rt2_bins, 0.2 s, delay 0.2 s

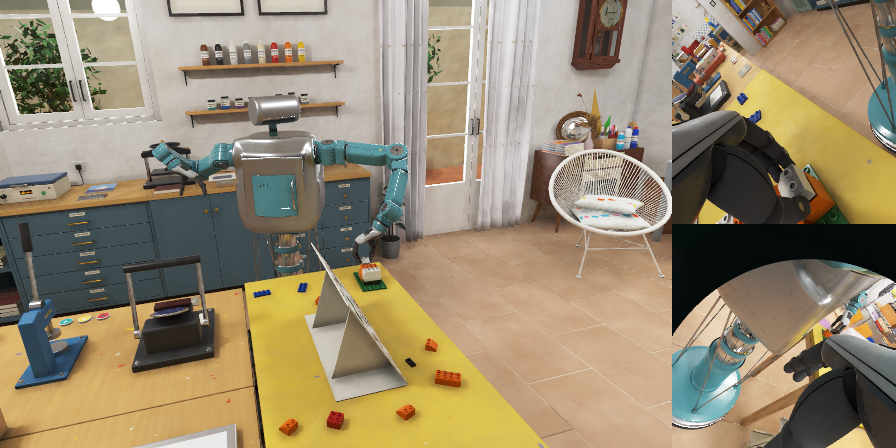R 102 -398 290, 1 0 -100, 0 100 0, 96, tips 15 -12 123, 21 106 124, 4 106 125. L 333 409 68, 1 -1 -100, -29 96 -1, 27, tips 15 -26 124, 21 -67 125, 4 -67 125. Base. Camera 1879 526 756, -94 -14 -33, -13 99 -5

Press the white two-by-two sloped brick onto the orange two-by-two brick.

0 128 128 128 128 128 128 0 128 128 128 128 128 128 128 128 128 128 128 126 128 128 128 223 128 128 128 128 128 128 128 128 128 128 128 128
